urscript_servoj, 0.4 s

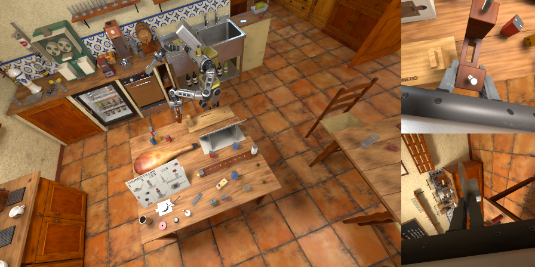R joints 68 66 -41 134 -130 86 146, 475 -259 417, 88 0 -47, -47 0 -88, 7. L joints 78 50 -70 94 -121 106 94, 512 337 237, 17 37 -91, 84 -53 -5, 34. Torso joints 483. Base. Camera 708 1407 1421, -17 -52 -83, -85 50 -14
servoj([1.1904, 1.1498, -0.7083, 2.3470, -2.2715, 1.4966, 2.5519]) # right
rq_move(240) # right
servoj([1.3527, 0.8725, -1.2300, 1.6489, -2.1157, 1.8557, 1.6381]) # left
rq_move(177) # left
set_torso([0.483])
set_base([0.000, 0.000, 0.0000])

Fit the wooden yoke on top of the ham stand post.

servoj([1.1738, 1.1602, -0.7096, 2.3606, -2.2891, 1.4819, 2.5630]) # right
rq_move(255) # right
servoj([1.4736, 0.8760, -1.3974, 1.7115, -2.0575, 1.9534, 2.0822]) # left
rq_move(254) # left
set_torso([0.488])
set_base([0.000, 0.000, -0.0002])
